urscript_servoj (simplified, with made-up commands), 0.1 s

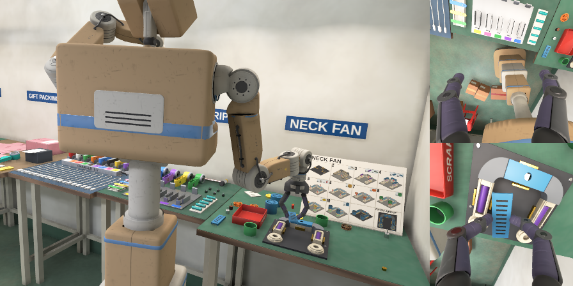R joints 7 5 41 95 -2 -103 50, 283 -504 90, 0 0 -100, 0 -100 0, 26, tips 0 -22 145, 0 21 146. L joints 132 5 -112 85 -77 43 -104, 393 116 458, 0 0 -100, 0 -100 0, 126, tips 0 75 146, 0 -74 147. Torso joints 661. Base. Camera -834 -339 558, 97 14 -18, 16 -99 7
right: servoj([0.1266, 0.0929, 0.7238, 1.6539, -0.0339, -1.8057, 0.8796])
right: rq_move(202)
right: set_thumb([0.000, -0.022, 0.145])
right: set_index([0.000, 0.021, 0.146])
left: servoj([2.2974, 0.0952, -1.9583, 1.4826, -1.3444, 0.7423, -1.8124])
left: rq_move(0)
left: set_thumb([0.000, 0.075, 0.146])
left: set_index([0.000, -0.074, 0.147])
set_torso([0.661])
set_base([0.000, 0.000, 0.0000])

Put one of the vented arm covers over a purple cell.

right: servoj([0.1088, 0.0772, 0.6640, 1.6891, 0.0016, -1.8187, 0.9713])
right: rq_move(231)
right: set_thumb([0.000, -0.009, 0.141])
right: set_index([0.000, 0.003, 0.139])
set_base([0.000, 0.000, -0.0003])
